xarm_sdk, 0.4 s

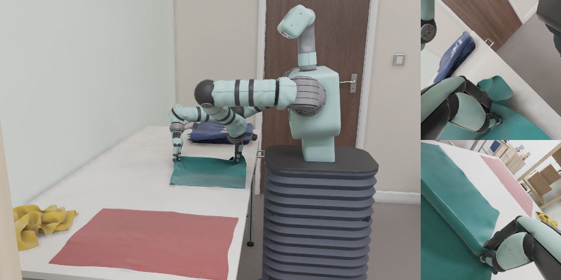R 554 -88 855, 0 0 -100, -7 100 0, 0, tips 13 34 104, 18 42 105, 3 41 105. L 294 -104 856, 0 0 -100, -7 100 0, 0, tips 11 -32 104, 18 -40 105, 4 -42 105. Base. Camera 167 1491 1359, 15 -96 -25, -99 -15 0
right.set_servo_cartesian([554.1, -88.3, 855.1, -179.9, 0.2, -176.1])
right.set_gripper_position(0)
right.move_thumb(12.9, 34.1, 103.9)
right.move_index(17.7, 41.6, 105.3)
right.move_middle(3.3, 41.4, 104.6)
left.set_servo_cartesian([294.3, -103.6, 855.5, -179.9, 0.1, -176.2])
left.set_gripper_position(0)
left.move_thumb(10.7, -32.5, 104.0)
left.move_index(17.9, -40.4, 104.9)
left.move_middle(3.5, -42.4, 105.1)
base.move(0.0, 0.0, 0.0)

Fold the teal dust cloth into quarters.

right.set_servo_cartesian([556.3, -89.5, 905.2, -179.9, 0.2, -176.9])
right.move_thumb(18.9, 71.9, 78.9)
right.move_index(14.7, 14.9, 88.4)
right.move_middle(4.3, 27.4, 96.6)
left.set_servo_cartesian([296.6, -102.2, 905.7, -179.9, 0.2, -177.1])
left.move_thumb(18.7, -71.2, 78.7)
left.move_index(14.2, -14.7, 88.2)
left.move_middle(4.5, -28.2, 96.4)
